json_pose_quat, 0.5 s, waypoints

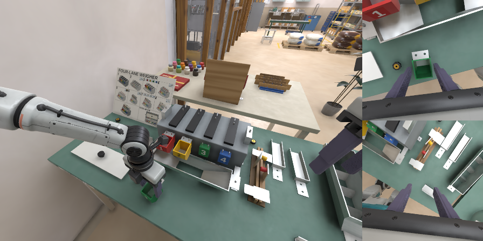R 320 -335 1092, 0 0 -100, 0 -100 0, 63. L 381 112 847, 0 0 -100, -55 -84 0, 64. Base. Head 0 41. Camera 155 0 1366, 76 0 -65, 0 -100 0
{"right": {"position": [0.320, -0.335, 1.092], "rotation": [0.001, 1.000, 0.001, 0.002], "gripper": 0.063}, "left": {"position": [0.381, 0.112, 0.847], "rotation": [0.002, -0.958, 0.286, 0.000], "gripper": 0.064}, "base": [0.000, 0.000, 0.000], "head": [0.001, 0.709]}

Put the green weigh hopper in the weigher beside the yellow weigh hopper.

{"left": {"position": [0.380, 0.112, 0.819], "rotation": [0.001, -0.958, 0.286, 0.000]}, "head": [-0.001, 0.710]}
